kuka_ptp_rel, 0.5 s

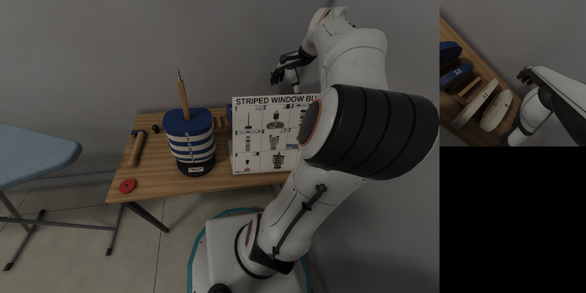R joints 27 6 86 -7 65 -56, 611 -237 170, -6 -20 -98, 99 8 -8, 136, tips 21 -40 161, 30 172 160, 6 173 161, -18 173 156, -41 168 129. Torso joints 195. Base. Camera 18 145 538, 64 -8 -76, -13 -99 0

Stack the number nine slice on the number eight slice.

PTP_REL {A1 0.72, A2 0.73, A3 -0.14, A4 0.48, A5 0.06, A6 -2.25}
GRIP(136.0)
